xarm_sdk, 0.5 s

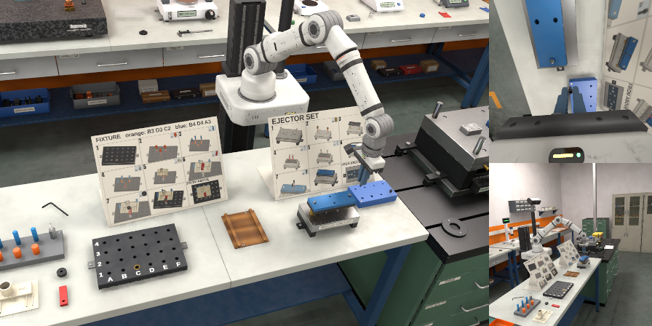R 659 173 139, 0 0 -100, -100 -2 0, 9. Base. Camera 1645 -670 1150, -72 29 -63, 32 95 8
arm.set_servo_cartesian([659.1, 173.4, 138.8, 179.8, 0.2, -88.9])
arm.set_gripper_position(67)
base.move(0.0, 0.0, 0.0)

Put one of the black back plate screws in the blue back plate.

arm.set_servo_cartesian([673.3, 63.6, 156.7, 179.8, 0.0, -88.9])
arm.set_gripper_position(1)
base.move(0.1, 0.1, 0.0)
